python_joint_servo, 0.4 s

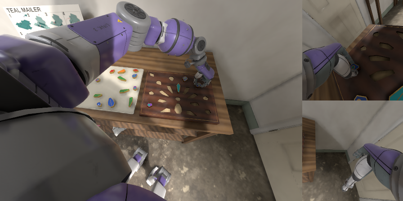R joints 125 93 -73 130 -100 85 -134, 402 -360 342, 1 0 -100, 99 -17 0, 96, tips 15 -12 123, 21 106 124, 4 106 125, -13 107 122. L joints 106 22 -109 59 130 -42 -63, 590 36 48, 0 0 -100, -20 98 0, 11, tips 15 -29 124, 15 -65 125, 7 -45 63, -10 -43 56. Torso joints 434. Base. Head 37 62. Camera 137 39 518, 38 29 -88, 61 -79 0
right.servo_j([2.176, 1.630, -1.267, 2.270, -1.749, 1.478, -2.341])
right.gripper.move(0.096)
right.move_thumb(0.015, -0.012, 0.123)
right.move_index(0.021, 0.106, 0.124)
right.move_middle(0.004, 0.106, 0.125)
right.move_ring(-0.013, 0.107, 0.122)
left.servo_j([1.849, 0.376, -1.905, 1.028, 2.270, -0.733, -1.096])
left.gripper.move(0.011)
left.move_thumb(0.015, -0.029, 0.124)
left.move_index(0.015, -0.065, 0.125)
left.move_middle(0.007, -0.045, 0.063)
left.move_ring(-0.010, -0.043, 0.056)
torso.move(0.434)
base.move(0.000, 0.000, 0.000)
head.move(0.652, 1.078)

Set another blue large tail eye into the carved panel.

left.servo_j([1.843, 0.374, -1.902, 1.023, 2.268, -0.731, -1.100])
left.gripper.move(0.000)
left.move_thumb(0.017, -0.041, 0.121)
left.move_index(0.017, -0.053, 0.122)
head.move(0.650, 1.077)
